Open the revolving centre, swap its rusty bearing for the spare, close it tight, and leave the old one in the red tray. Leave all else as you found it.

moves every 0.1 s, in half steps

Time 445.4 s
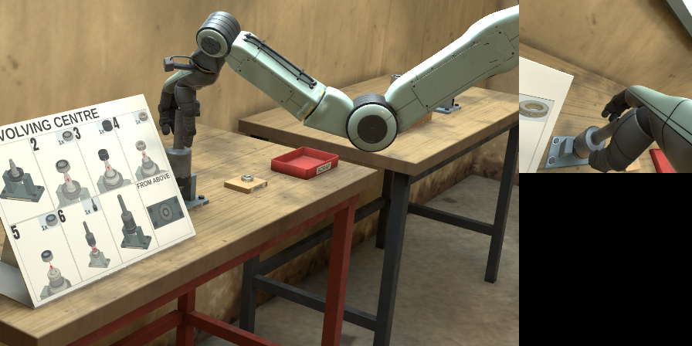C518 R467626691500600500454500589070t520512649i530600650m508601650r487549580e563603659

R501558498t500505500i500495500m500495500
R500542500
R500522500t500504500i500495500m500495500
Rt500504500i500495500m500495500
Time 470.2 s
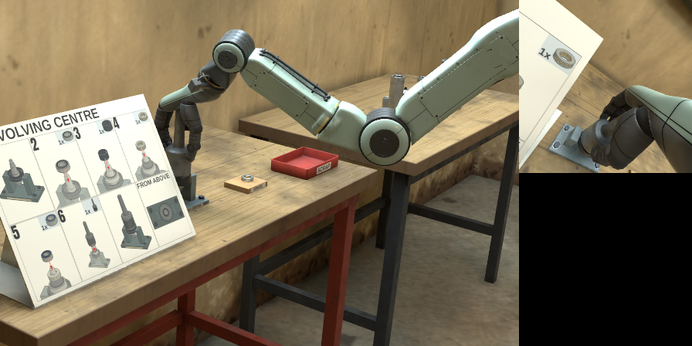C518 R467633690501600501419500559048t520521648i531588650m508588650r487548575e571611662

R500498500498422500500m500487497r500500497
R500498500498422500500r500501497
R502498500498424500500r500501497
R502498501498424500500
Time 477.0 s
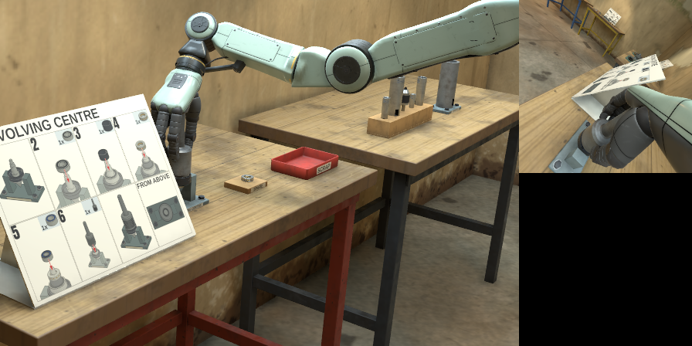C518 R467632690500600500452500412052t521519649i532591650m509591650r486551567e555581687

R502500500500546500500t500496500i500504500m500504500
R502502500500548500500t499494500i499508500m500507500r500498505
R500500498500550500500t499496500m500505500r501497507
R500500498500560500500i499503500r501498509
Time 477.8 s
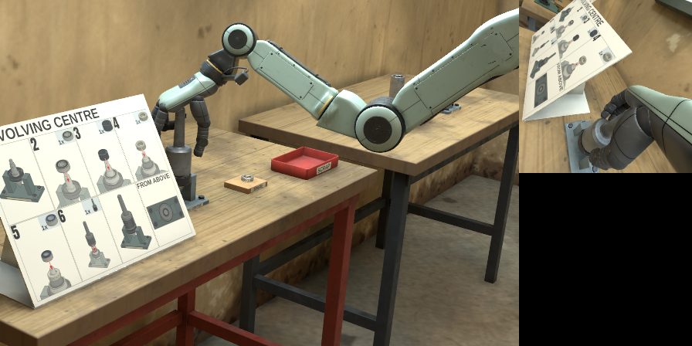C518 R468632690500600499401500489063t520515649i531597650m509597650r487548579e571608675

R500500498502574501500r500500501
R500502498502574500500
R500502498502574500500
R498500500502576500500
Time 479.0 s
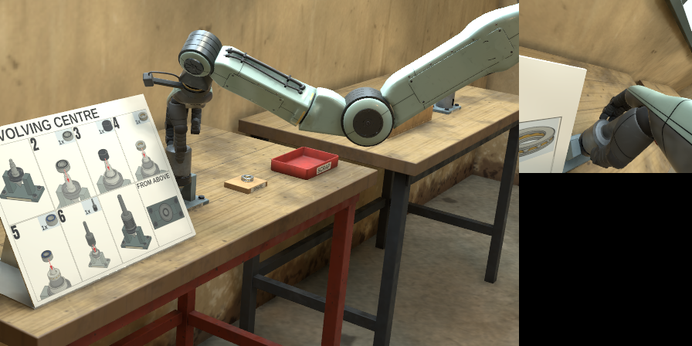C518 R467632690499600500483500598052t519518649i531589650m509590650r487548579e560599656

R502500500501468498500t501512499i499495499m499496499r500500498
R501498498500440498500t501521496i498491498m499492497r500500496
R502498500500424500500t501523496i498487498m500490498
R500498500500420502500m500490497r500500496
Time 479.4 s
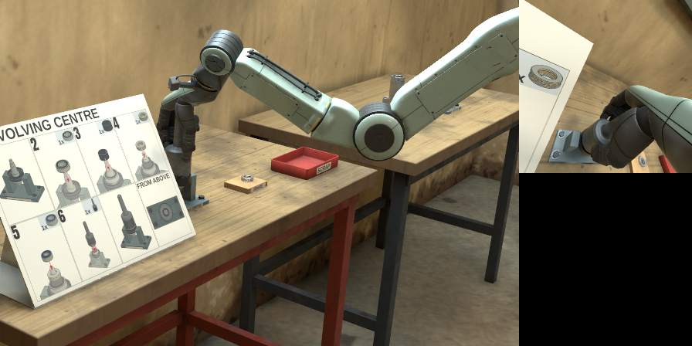C518 R467632690500600500440500580048t520522649i530589650m508589649r487548576e567607659

R500498500500420500500t500522495i499485497m500488497r500500497
R500498502498422500500m500489497r500500497
R500498502498422500500r500501497
R502498500498422500500
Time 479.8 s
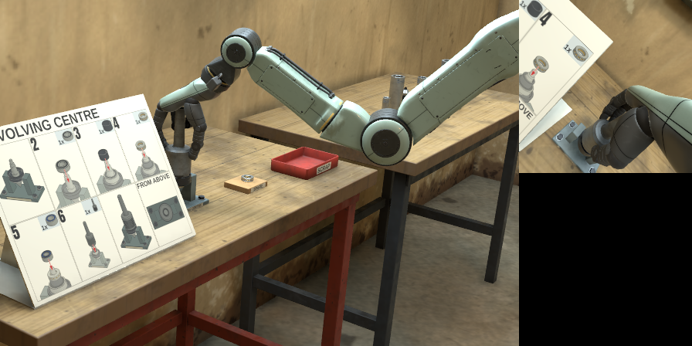C518 R467632690500600501405500533048t520521648i531588650m508589649r487549572e573612666

R502498500498424500500r500501497
R500498502498424500500
R500498502498424500500t500523496r500501497
R500498502498424500500
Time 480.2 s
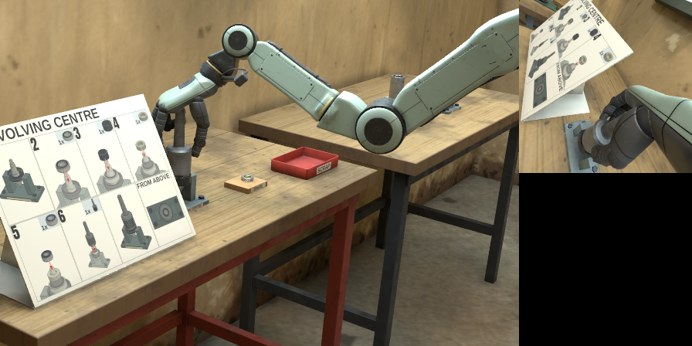C518 R467632690500600501403500476048t520521648i531588650m508589649r487550569e572608675

R500498502498422500500
R500498502498422500500r500501499
R500498502498432500500
R500498502500444500500
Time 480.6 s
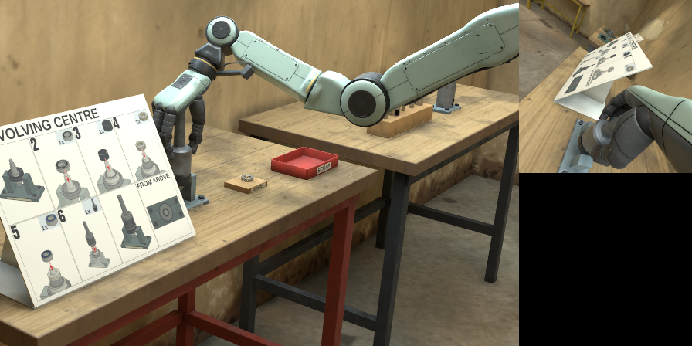C518 R468632690500600500429500430048t520521649i531588650m508589649r487551567e564597683

R500498502500452500500
R499498502498454499500
R499498502500454498500
R499498502500460500500
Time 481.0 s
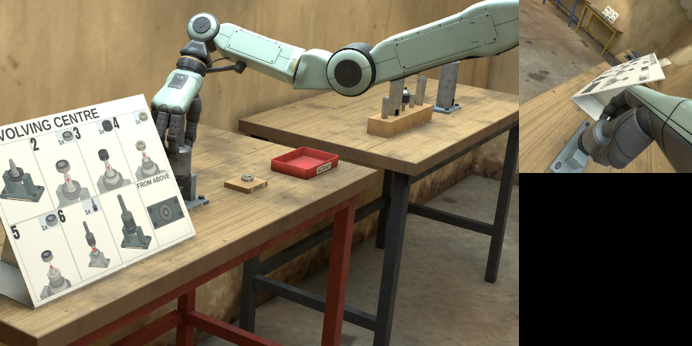C518 R468632690500600500457500410048t520521649i531588650m508589649r487551567e556583687

R500498502500468500500
R500498502500482500500
hold
hold
hold
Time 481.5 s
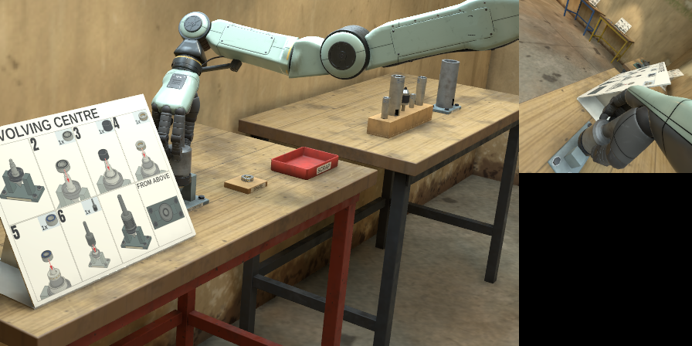C518 R468632690500600500467500406048t520521649i531588650m508589649r487551567e552574688

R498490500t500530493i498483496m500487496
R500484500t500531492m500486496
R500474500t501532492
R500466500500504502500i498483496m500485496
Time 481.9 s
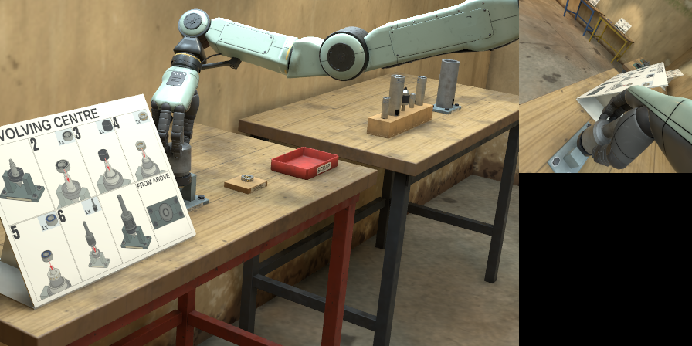C518 R467630690500600500467500406048t518522648i531587650m508589650r487551567e552575688

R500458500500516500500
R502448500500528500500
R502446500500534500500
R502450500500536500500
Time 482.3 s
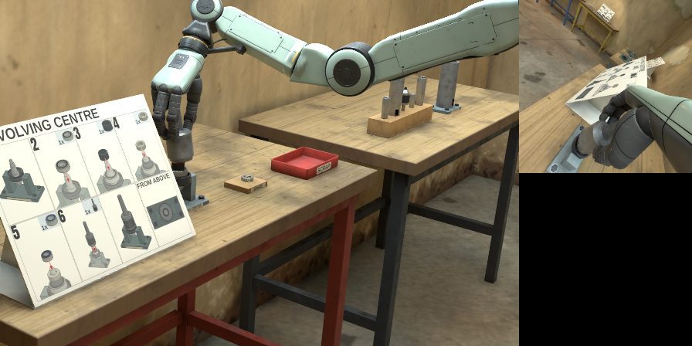C518 R467622690500600500450500413047t517522648i532587650m509589650r487551567e556583687

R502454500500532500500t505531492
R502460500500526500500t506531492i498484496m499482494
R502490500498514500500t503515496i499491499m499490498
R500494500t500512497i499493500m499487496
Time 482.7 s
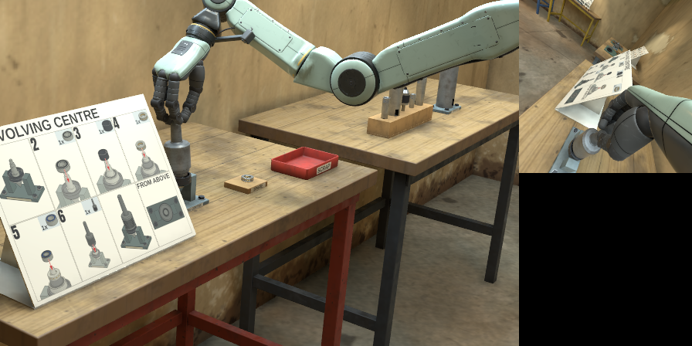C518 R468615690500600500435499424007t522547644i529568646m508579648r487551567e558587686

R500502500t499512496i499494499m499485495
R500504500500500500500t499514495i500494499m499483494
R502508500500502500500t500512496i500496499m500487496
R500512500500506500500t500504499i500500501m500496499
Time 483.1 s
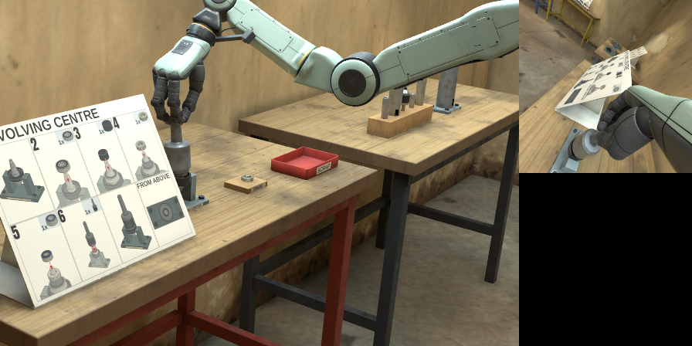C518 R468615690499600500434499425004t521547645i529563646m507577649r487551567e558587686

R500516500500510498500t500499500i500503501m501501500
R500522500501512498500i500504501
R500524502501514498500t500499500m500501500
R500520500500516500500t500499500i500503500m500501500
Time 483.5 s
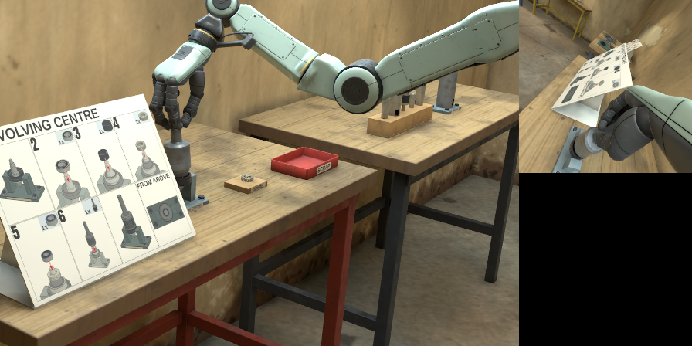C518 R468618690500600500427500432009t522545645i529567647m508580649r487551567e560591685

R500518500500516500500t500497500i500504500m500503499
R500516502500516500500t499489502i500513501m500508500r500499504
R500516500500518500500t498479503i500520502m500511500r500497507
R500516500500518500500t498479503i501525502m500512501r500497508
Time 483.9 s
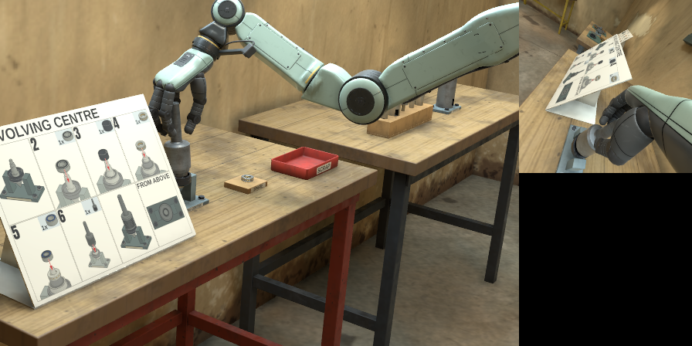C518 R468621690500600500418500443037t521530647i529584649m508589649r487549572e563596683

R500516500500516500500t499482502m500511501r500499507
R500514500500516500500t499489501i501510501m500508501r500500505
R500514500500516500500t500493500m500504500r500500504
R500514498500516500500m500501500
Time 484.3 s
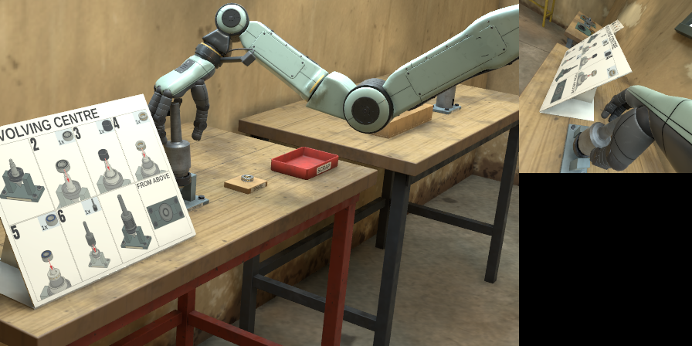C518 R467625690500600499412500453063t519516648i530598650m508598650r487548579e566600681

R500514500502514500500m500499500
R500518500502512500500
R500522500500508500500t500503500i500498500m500498500
R500526500t500505501i500495500m500495500
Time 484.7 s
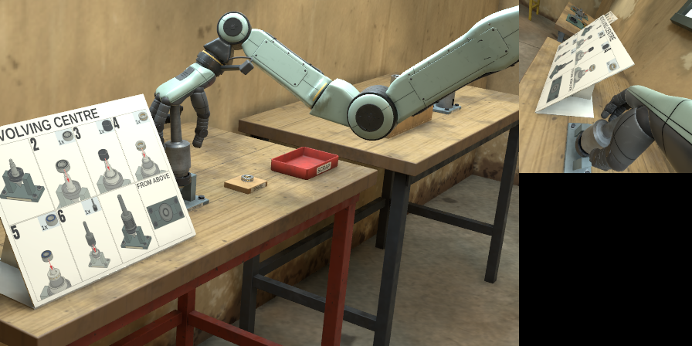C518 R467629690500600500408500460062t520516648i530597650m508597650r487548580e568603679

R500530500m500495500
R502524500t500504500i500495500m500495500
Rt500504500i500495500m500495500
Rt500504500i500495500m500499500
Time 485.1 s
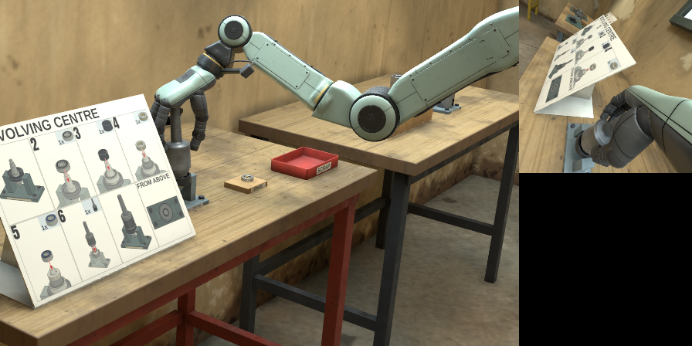C518 R467629690499600500408499460052t520521649i530591650m508592650r487548580e568603679

Rt500499500i500499500m500499500
Rt500508498i500496499m500495498r500500499
R502514501500500498500t501518496i499492498m500490497r500500496
R502508501500498500500t502526494i499487497m500487496
R502502501499494504500t502524495i499488498r500500496
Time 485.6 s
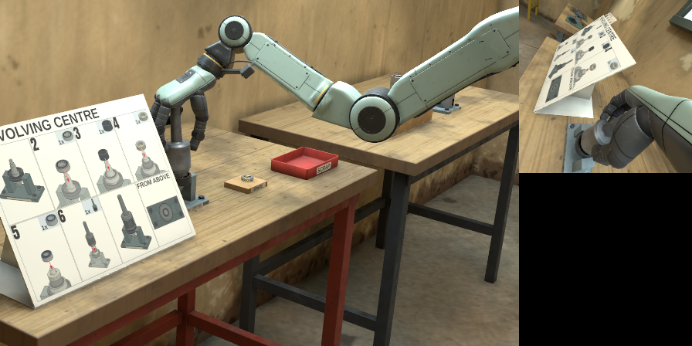C518 R467629690498600500409498460048t520523648i531590649m508591650r487548576e569604679

R504500501500490508500t501525495i499487498m500486497r500500497
R506498501500490510500r500500497
R504496501498490511500r500500497
Rm500487496r500501497
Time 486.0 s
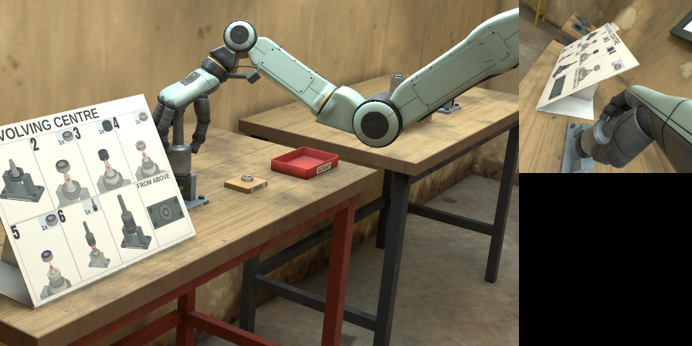C518 R468631690492600499412492453048t521522649i531589650m508590650r487548573e571607680

hold
R500486500500500502500r500501497
hold
hold
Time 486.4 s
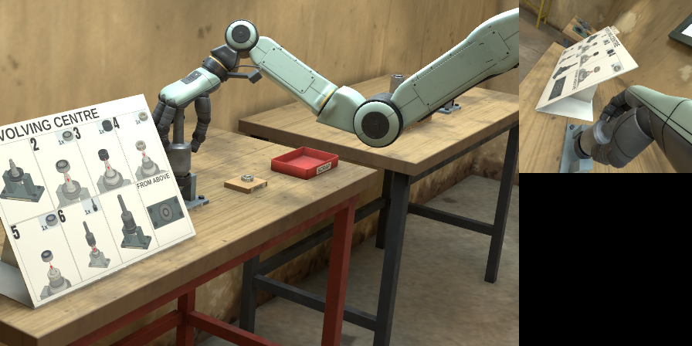C518 R468630690491600499412491453048t521522649i531589650m508590650r487550569e572607680

R502490500503500503500r500502498
R503486497
R501484498503500503500
R502482500
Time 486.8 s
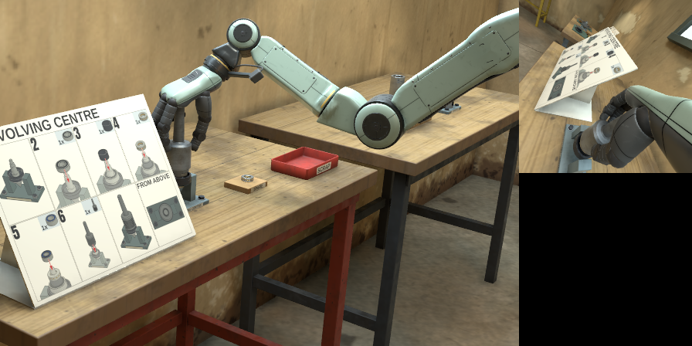C518 R468629690489599500413490452048t521522649i531589650m508590650r487551567e572607679

R502480500502500501500
R502478500
R501478498
R502470500
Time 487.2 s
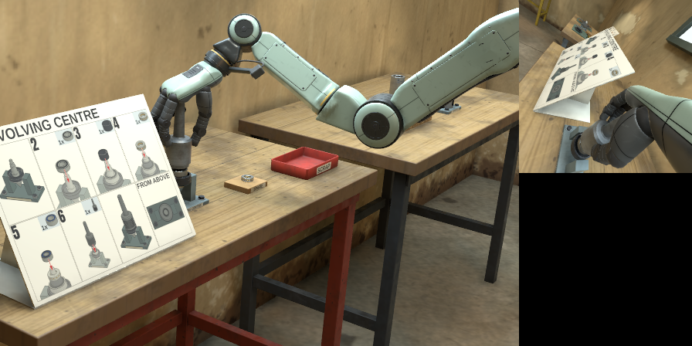C518 R468626690489599501413491452048t521522649i531589650m508590650r487551567e571607679

R502472500
R502478500
hold
R502490500
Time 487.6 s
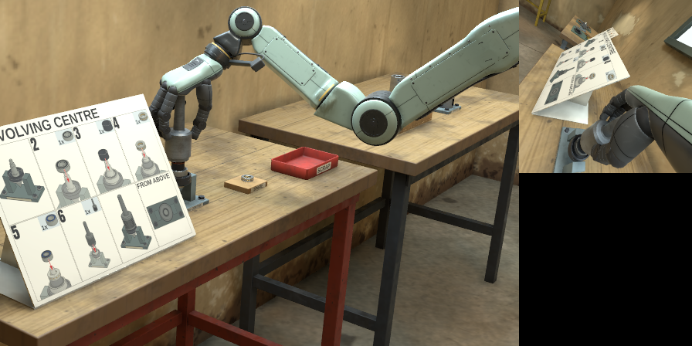C518 R468622690489599501413490452048t520522649i531589650m508590650r487551567e570606680

hold
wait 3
R504492499
hold
hold
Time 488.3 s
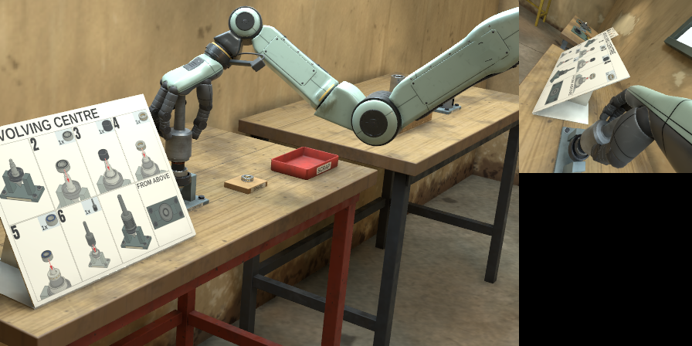C518 R468622690489599501413491452048t520522649i531589650m508590650r487551567e571606680

hold
R502476500
R502460500
R501448506
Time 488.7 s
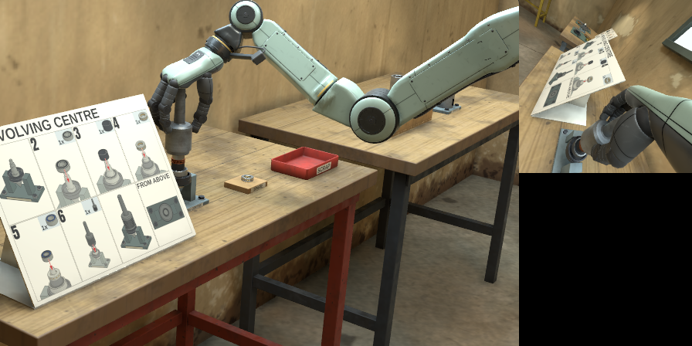C518 R468618690489599501413491452048t521522649i531589650m508590650r487551567e569604680

R500450516500502500500
R490468544500506500500
R484498570500510500500
R482524580498512500500
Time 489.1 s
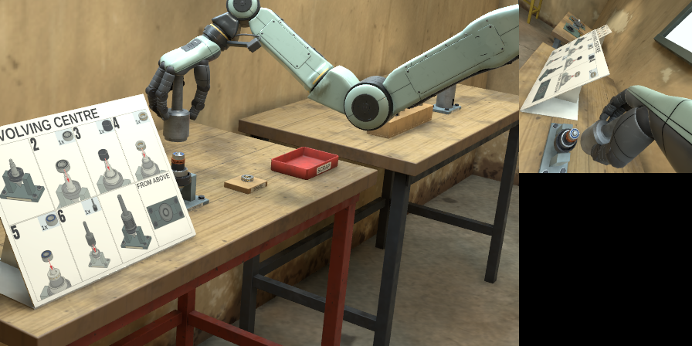C518 R465615701489599502410491457048t520522649i531589650m508590650r487551567e567599685

R482538578499512502500
R484552572500512502500
R485562567502512501500
R486566561502510501500
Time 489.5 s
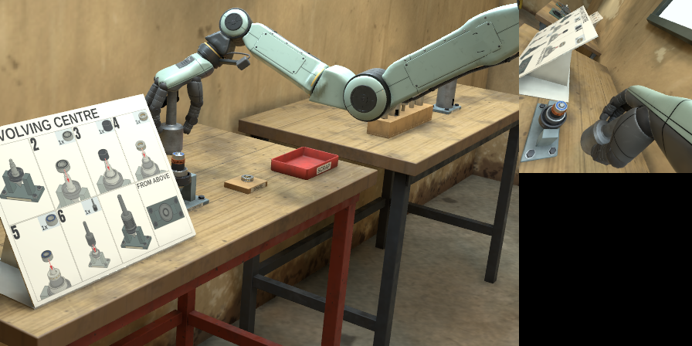C518 R462627715489599502407491464048t520522649i531589650m508590650r487551567e567596691

R487568557500510502500
R492570543500508502500
R496568526
R498550511503502503500
